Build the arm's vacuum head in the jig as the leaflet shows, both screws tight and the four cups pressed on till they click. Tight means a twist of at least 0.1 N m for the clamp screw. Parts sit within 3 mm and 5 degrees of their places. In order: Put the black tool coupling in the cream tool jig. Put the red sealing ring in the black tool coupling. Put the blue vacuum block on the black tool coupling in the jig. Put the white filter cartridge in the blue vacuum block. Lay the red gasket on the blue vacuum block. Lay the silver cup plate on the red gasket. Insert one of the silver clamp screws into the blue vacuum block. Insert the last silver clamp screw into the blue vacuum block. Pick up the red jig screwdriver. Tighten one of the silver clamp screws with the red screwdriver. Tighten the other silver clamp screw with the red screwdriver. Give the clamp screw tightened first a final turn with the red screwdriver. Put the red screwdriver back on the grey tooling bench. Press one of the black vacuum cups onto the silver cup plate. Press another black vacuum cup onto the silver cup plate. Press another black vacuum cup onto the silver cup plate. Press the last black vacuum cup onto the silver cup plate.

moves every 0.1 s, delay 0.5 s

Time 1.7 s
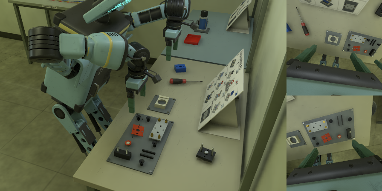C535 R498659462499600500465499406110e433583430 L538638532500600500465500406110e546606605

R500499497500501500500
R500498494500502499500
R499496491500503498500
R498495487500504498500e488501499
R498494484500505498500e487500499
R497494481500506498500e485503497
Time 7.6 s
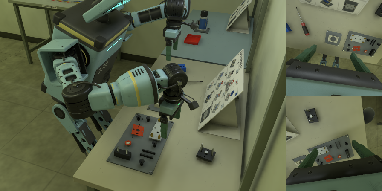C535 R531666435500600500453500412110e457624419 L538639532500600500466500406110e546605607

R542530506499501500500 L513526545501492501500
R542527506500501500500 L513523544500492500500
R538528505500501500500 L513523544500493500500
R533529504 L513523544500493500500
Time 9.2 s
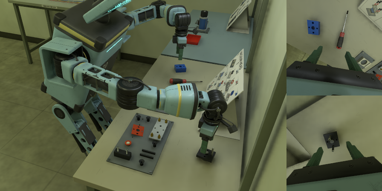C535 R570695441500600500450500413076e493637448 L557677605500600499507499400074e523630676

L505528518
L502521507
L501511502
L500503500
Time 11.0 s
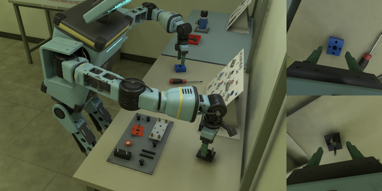C535 R571704443500600500451500413076e495643452 L564700630500600500514500401074e511636685

R500500500500500500460
R500500500500500500460
R500500500500500500460
R500500500500500500460
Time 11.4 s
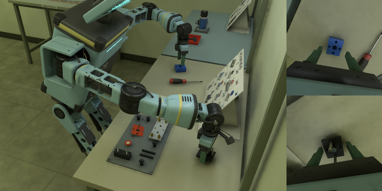C535 R571711443500600500451500413076e495645453 L564700630500600500514500401074e511636685

R500500500500500500490
R500500500500500500490
R500500500500500500490
hold
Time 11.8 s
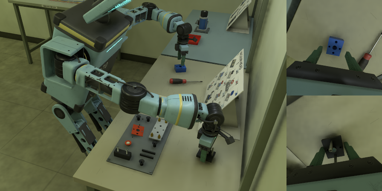C535 R571711443500600499451499413056e495645453 L564700630500600500514500401074e511636685

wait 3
R500491500e499492497
R500479501500499500500e497485493
R497465509500495500500e491480486
R491461520501489500500e487479480
R486468534501479500500
R481483545500472500500
R479492551500468500500
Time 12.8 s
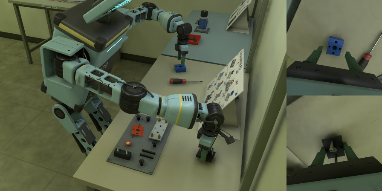C535 R571708443500600499451499413056e495642451 L564700630500600500514500401074e511636685

R478496552501467500500
R478498552501467500500e496497496
R477499552500467500500e501496501
R478499552500467500500e505498505
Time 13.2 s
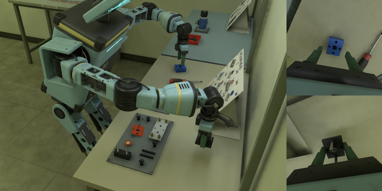C535 R566695454500600500473500404056e489636442 L564700630500600500514500401074e511635685

R478499552501467500500e508500508
R478499552501467500500e510500511
R479498552500467500500e511499514
R478499552500467500500e513500517
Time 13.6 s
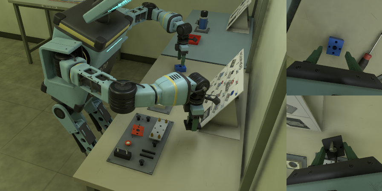C535 R556694476501600500521500402056e487634440 L564700630500600500514500401074e511635685

R478500551500468500500e514500519
R478500551501474500500e515500521
R478501551501481500500
R479509547500489500500
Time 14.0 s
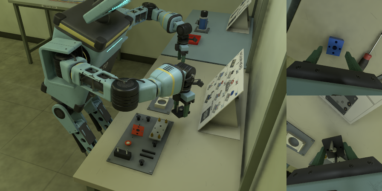C535 R546694498500600500566500425056e491634445 L564700630500600500514500401074e511635685

R483518540500496500500
R490522525
R496520510
R499511501
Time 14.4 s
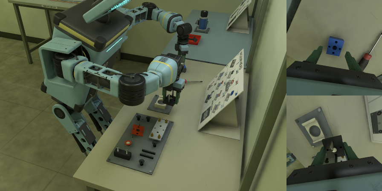C535 R536694520500600500591500459056e497635454 L564700630500600500514500401074e511636685

R500504500
R500500500
hold
hold
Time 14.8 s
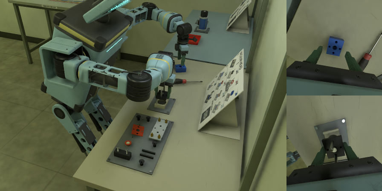C535 R529702534500600500594500466056e501640462 L564700630500600500514500401074e511635685

hold
hold
R501506500501499500500
R501512500
R501513500
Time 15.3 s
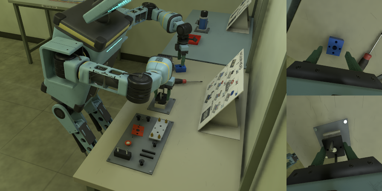C535 R529704534500600500594500466056e501641462 L564700630500600500514500401074e511635685

R501509501
R500505500
hold
hold
hold
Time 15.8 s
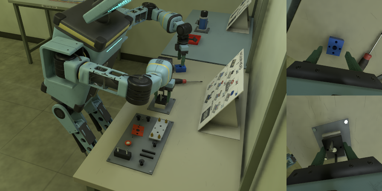C535 R530708534500600501594501467056e500643462 L564700630500600500514500401074e511635685

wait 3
R500500499500500500514
R500500499500500500512
hold
hold
R500495501
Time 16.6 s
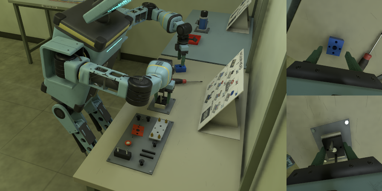C535 R530709534500600501594500467056e500644462 L564700630500600500514500401074e511635685

R500485501e501488499
R500471500
R500458500
R494460489
